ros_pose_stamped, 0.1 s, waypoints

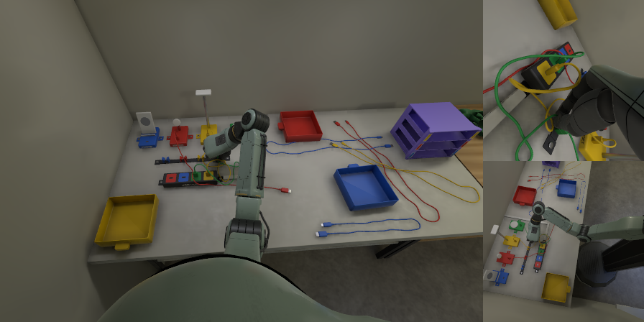R 667 -97 28, 34 -1 -94, 9 100 2, 0, tips 21 48 149, 23 62 151, 8 54 76, -14 51 68. Base. Head -17 51. Camera 102 -22 720, 60 -18 -78, -29 -96 0
pose: {position: {x: 0.6666, y: -0.0969, z: 0.0278}, orientation: {x: 0.047, y: 0.984, z: 0.002, w: 0.174}}
gripper: {position: 0.0000}
thumb: {thumb_x: 0.0207, thumb_y: 0.0480, thumb_z: 0.1491}
index: {index_x: 0.0233, index_y: 0.0624, index_z: 0.1505}
middle: {middle_x: 0.0077, middle_y: 0.0540, middle_z: 0.0759}
ring: {ring_x: -0.0135, ring_y: 0.0513, ring_z: 0.0677}
base: {forward: 0.0000, left: 0.0000, turn_left: 0.000}
head: {pan: -0.298, tilt: 0.899}

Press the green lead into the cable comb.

pose: {position: {x: 0.6655, y: -0.1007, z: 0.0198}, orientation: {x: 0.051, y: 0.983, z: 0.000, w: 0.177}}
thumb: {thumb_x: 0.0206, thumb_y: 0.0601, thumb_z: 0.1453}
index: {index_x: 0.0250, index_y: 0.0490, index_z: 0.1461}
middle: {middle_x: 0.0077, middle_y: 0.0541, middle_z: 0.0758}
ring: {ring_x: -0.0135, ring_y: 0.0505, ring_z: 0.0681}
base: {forward: 0.0004, left: 0.0000, turn_left: 0.000}
head: {pan: -0.295, tilt: 0.898}
